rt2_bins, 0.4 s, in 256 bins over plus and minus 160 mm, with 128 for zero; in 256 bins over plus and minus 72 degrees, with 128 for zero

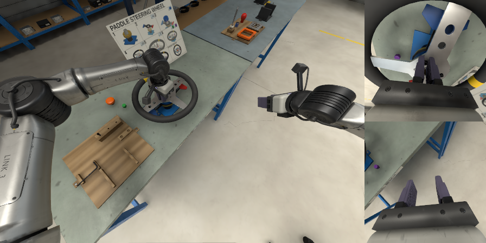R 507 -329 183, 63 13 -76, 20 -98 0, 44. L 580 88 115, 0 0 -100, 58 82 0, 9. Base. Head 0 63. Camera 223 0 564, 45 0 -89, 0 -100 0

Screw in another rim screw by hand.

0 128 128 128 128 128 128 136 128 128 128 128 128 123 206 128 128 128 128 128
